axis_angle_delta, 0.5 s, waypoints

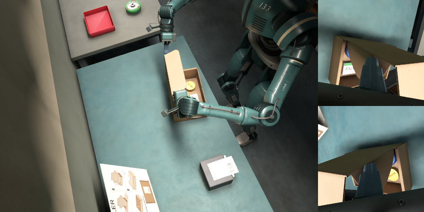R 504 -81 212, 27 54 -80, -15 -79 -59, 0. L 546 178 214, 7 -61 -79, -14 -79 60, 0. Base. Camera 712 774 1290, -7 -49 -87, -94 31 -10

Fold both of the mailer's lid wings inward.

right position: -0.7 0.7 -0.2; rotation: 0.81 -0.39 -0.44 1.2
left position: -0.7 -0.3 -0.3; rotation: -0.69 -0.11 -0.72 0.6; gripper: 0.0
base: 0.0 0.0 0.0
